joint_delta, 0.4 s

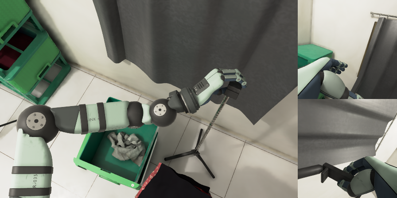R joints 99 11 -74 97 28 21 56, 312 -776 1194, -27 -89 -35, 44 -44 78, 7, tips 15 30 103, 20 49 105, 4 50 104, -10 49 102. L joints 144 57 74 105 31 -26 9, 480 95 1377, -7 -89 -45, -99 10 -6, 81, tips 13 10 103, 18 -89 104, 3 -89 105, -11 -90 102. Torso joints 778. Camera 102 -513 1804, 38 -6 -92, -32 -95 -6

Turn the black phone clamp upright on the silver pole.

R576499419464276457258493t501523490i497484493m500496499r500497499 L500499500500500500500500
